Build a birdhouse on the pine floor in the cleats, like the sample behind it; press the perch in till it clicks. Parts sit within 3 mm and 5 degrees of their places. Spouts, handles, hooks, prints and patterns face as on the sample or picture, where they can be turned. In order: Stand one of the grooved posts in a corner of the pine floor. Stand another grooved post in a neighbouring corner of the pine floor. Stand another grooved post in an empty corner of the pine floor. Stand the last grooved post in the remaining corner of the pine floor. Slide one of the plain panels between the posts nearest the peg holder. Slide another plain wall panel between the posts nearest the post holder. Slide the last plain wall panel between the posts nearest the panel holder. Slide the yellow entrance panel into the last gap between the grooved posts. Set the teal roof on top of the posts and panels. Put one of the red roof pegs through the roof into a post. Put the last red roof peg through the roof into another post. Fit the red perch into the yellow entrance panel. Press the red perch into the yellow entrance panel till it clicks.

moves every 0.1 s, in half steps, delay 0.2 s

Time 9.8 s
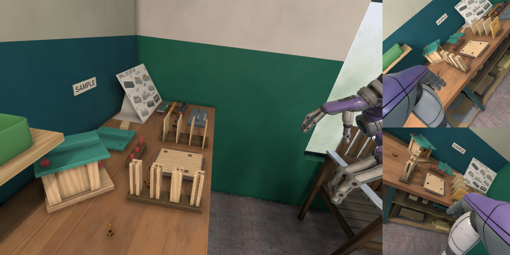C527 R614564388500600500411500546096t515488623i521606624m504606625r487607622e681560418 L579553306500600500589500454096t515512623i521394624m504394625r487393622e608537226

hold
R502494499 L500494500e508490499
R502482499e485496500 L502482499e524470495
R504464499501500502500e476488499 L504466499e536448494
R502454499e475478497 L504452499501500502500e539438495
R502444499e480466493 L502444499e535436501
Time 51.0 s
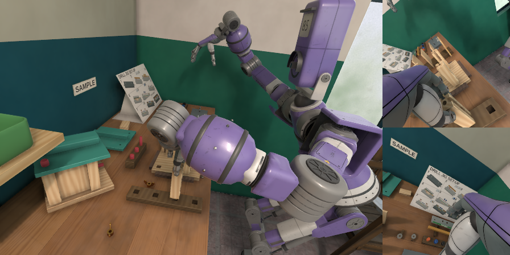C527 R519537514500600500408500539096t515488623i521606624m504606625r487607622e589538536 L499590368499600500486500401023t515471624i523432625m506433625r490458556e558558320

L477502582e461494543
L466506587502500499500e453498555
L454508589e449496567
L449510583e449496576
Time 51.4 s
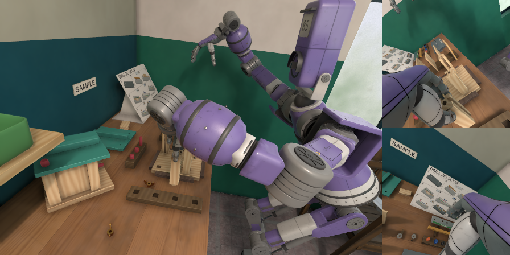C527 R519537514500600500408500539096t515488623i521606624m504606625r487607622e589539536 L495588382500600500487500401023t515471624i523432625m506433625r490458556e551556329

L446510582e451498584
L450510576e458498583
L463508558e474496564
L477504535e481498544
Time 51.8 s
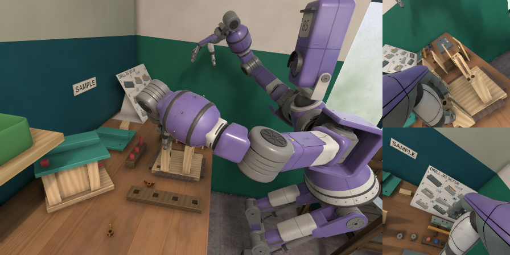C527 R519537514500600500408500539096t515488623i521606624m504606625r487607622e589538536 L485590399501600501487501401023t515471624i523432625m506433625r490458556e541556346

L489500515
hold
hold
hold
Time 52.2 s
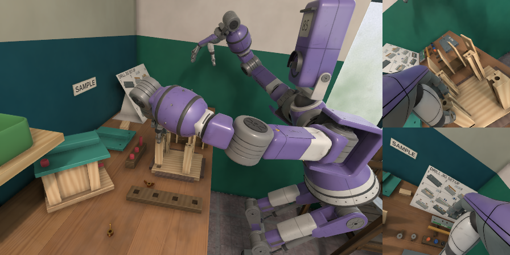C527 R519537514500600500408500539096t515488623i521606624m504606625r487607622e589538536 L481591406501600501487501401023t515471624i523432625m506433625r490458556e539556352

L499502498
L497506499
L497510499497502499500
L497512499
L498512501
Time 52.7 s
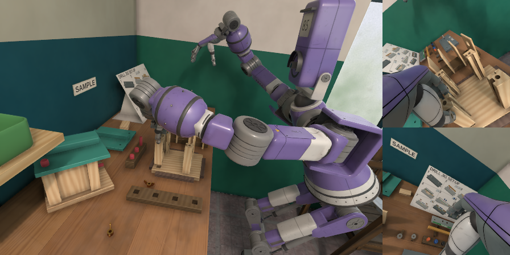C527 R519537514500600500408500539096t515488623i521606624m504606625r487607622e589538536 L480592406500600500486500401023t515471624i523432625m506433625r490458556e538556352

L498512501
L500516500
L500524500
L499534498
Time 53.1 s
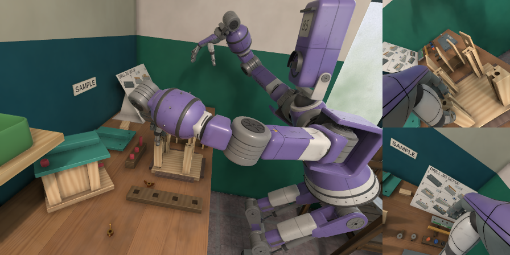C527 R519537514500600500408500539096t515488623i521606624m504606625r487607622e589538536 L480594406501600500486500401023t515471624i523432625m506433625r490458556e538557353

L497544499
L497552497
L497558497
L496558495
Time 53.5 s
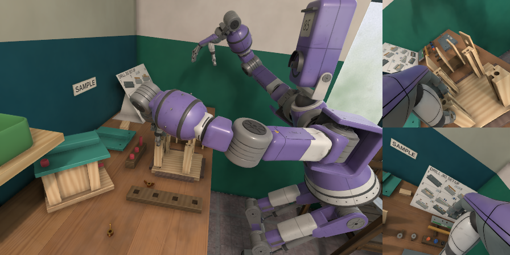C527 R520537514500600500408500539096t515488623i521606624m504606625r487607622e589538536 L481594406499600501486501401023t516471623i523432625m506433624r490458556e538558352

L494504500500500500500
hold
hold
hold
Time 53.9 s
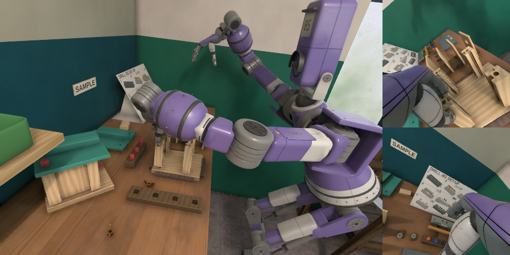C527 R520537514500600500408500539096t515488623i521606624m504606625r487607622e589539536 L480594406499600501486501401023t515471623i523433625m506433624r490458556e538558352

hold
hold
L497506499
L499504498
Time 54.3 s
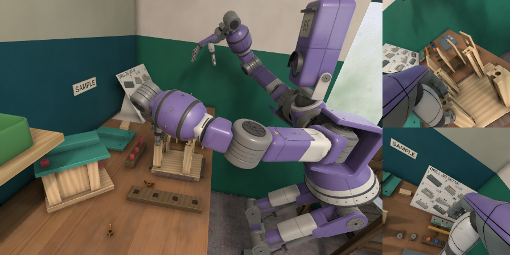C527 R520537514500600500408500539096t515488623i521606624m504606625r487607622e589538536 L480594406499600501486501401023t515471623i523433625m506433624r490458556e538558352

L500502500
hold
L500498500
L499492498
L502492495499500498500
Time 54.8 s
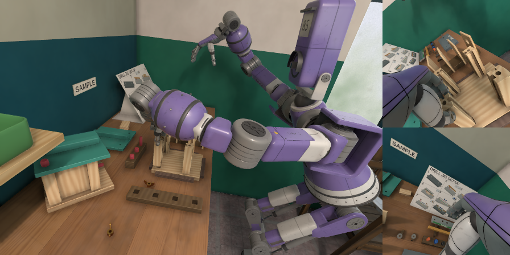C527 R519537514500600500408500539096t515488623i521606624m504606625r487607622e589538536 L480594406499600501486501401023t515471623i523433625m506433624r490458556e538558352

L503494492499500496500
hold
hold
hold
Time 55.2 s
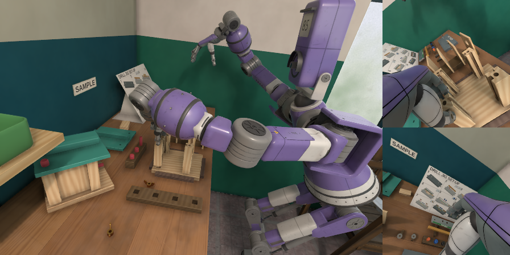C527 R519537514500600500408500539096t515488623i521606624m504606625r487607622e589538536 L480593405501600500486500401023t515471623i523433625m506433624r490458556e538557352

L502500499504500499500
hold
L502504499504498499500
L501510502
L500518500
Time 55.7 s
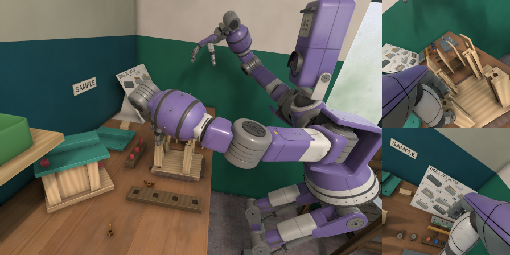C527 R519537514500600500408500539096t515488623i521606624m504606625r487607622e589538536 L481593405502600502486503401023t515471623i523433625m506433624r490458556e538558351

L500522500
L500526500
L500534500
L499538498
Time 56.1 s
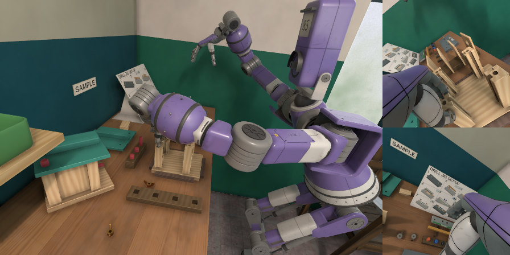C527 R520537514500600500408500539096t515488623i521606624m504606625r487607622e589538536 L481596405501600503487503401023t515471623i523433625m506433624r490458556e539560351

L499536498
L499534498
hold
hold
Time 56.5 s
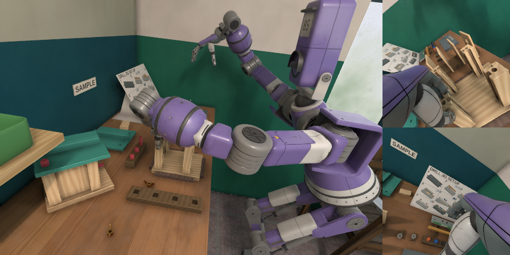C527 R520537514500600500408500539096t515488623i521606624m504606625r487607622e589538536 L481597405501600504487504401023t515471623i523433625m506433624r490458556e539561350

L499520498t504470489i499515496m500515495r500499500e500498500
L499508498t501490498i500505499m500505499
L500506500t500501500i500499500m499500500r500501500
Lt500501500m499499500r500501500
L501506497t500501500i499498500m500498500
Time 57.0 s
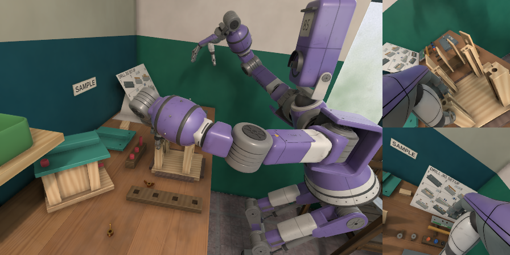C527 R520537514500600500408500539096t515488623i521606624m504606625r487607622e589538536 L481597405501600503487503401025t515472624i523433625m506433625r490457556e539560350

L499502498t500501500i500498500m500498500
L500488500t500506500i500494500m501494500r500500502
L500468500t500500501i501499500m501498501r500502510
L500448506500496500500t501494500i501503500m500503500
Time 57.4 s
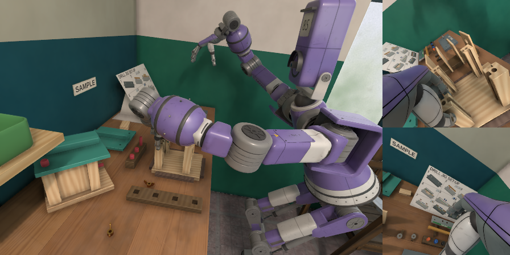C527 R519537514500600500408500539096t515488623i521606624m504606625r487607622e589538536 L481597405502600503487503401029t515474624i523430625m506430625r490458556e539559351

L500440515500490500500t502476494i499513498m500512497r500501505
L500458532500480500500t500498500i500503500m500503500r500500503
L499484548500468500500t499500500i500501500m500501500r500500501
L500500554500462500500t501492498i500505499m500505499r500500499e507490484
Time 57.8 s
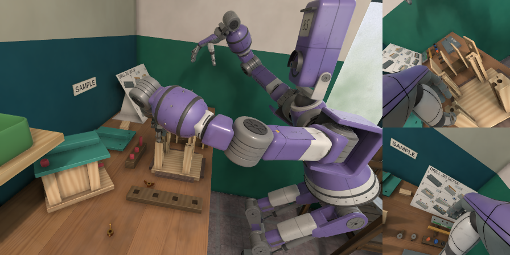C527 R519537514500600500408500539096t515488623i521606624m504606625r487607622e589538536 L481586409501600503494503400011t516462621i523436624m506436623r490460565e539555352

L501504556501460502500t500504502i501500501m500501501r500500501
L501506556501460502500t500496499i500502500m500502500r500499500
L499506556503460501500t499510503i501497501m500497502r500500501
L499506558503458501500
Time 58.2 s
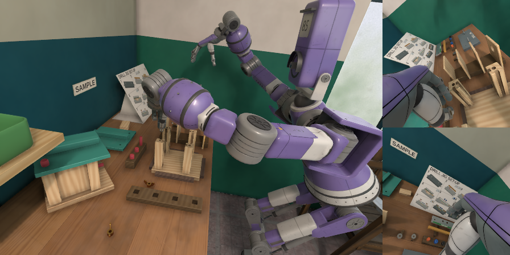C527 R519537514500600500408500539096t515488623i521606624m504606625r487607622e588539536 L481587420500600503522503403015t516466623i524436625m506436625r490460566e540553350

L501504558501460502500
L501504558501460502500t500503500
L501506556500460500500e498468529
L499506558502458499500
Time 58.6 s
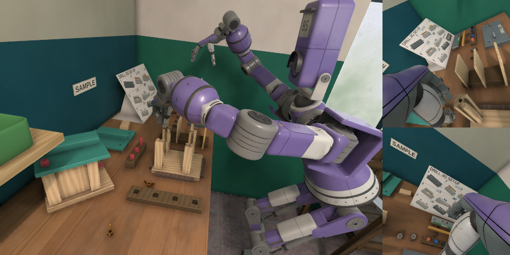C527 R519537514500600500408500539096t515488623i521606624m504606625r487607622e589539536 L481588431499600503546503411021t515471625i524435625m506435625r490460566e539549353

L499506558503460501500
L501508556501460502500
L501506558501460502500
L499504558501458502500
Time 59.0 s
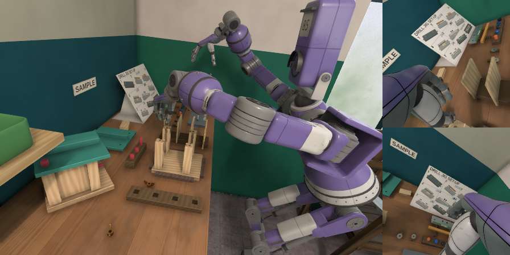C527 R519537514500600500408500539096t515488623i521606624m504606625r487607622e589538536 L481589443497600503569504428022t515472624i524435625m506435625r490460566e539543362

L499504558500458500500e501476573
L499504558500460500500e504478580
L501506558501460502500
L501508558501460502500
